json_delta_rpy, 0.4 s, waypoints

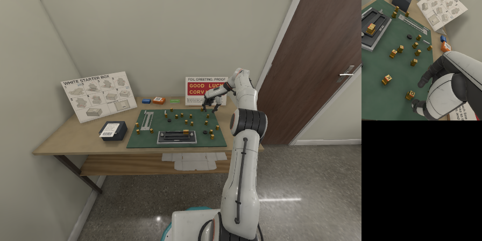R 746 -92 77, 1 3 -100, 31 95 3, 18, tips 21 39 176, 25 94 178, 6 62 105, -14 57 94, -30 56 85. Base. Head -3 40. Camera 27 152 590, 77 -3 -64, -4 -100 0

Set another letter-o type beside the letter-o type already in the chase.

{"arm": {"position": {"x": -4.8, "y": 4.3, "z": -20.3}, "rotation": {"roll": 0.0, "pitch": -0.1, "yaw": -1.7}, "grip": 0.14, "thumb": {"thumb_x": 0.1, "thumb_y": -0.1, "thumb_z": 0.0}, "index": {"index_x": 1.0, "index_y": 0.0, "index_z": 0.0}, "middle": {"middle_x": -0.4, "middle_y": 0.0, "middle_z": 0.0}, "ring": {"ring_x": 0.0, "ring_y": 0.0, "ring_z": 0.2}, "little": {"little_x": -0.4, "little_y": 0.1, "little_z": -0.4}}, "base": {"forward": 0.2, "left": 0.0, "turn_left": 0.0}}
